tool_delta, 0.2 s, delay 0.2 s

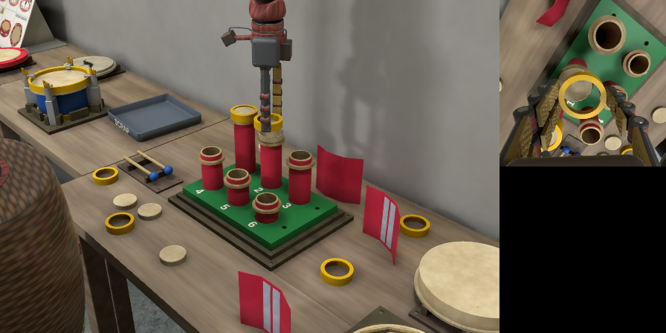R 28 516 1119, 0 100 -1, -18 -1 -98, 59. Base. Camera 732, -1 50 87, 100 2 0

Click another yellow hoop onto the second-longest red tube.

R503488513501500501492 B500500500
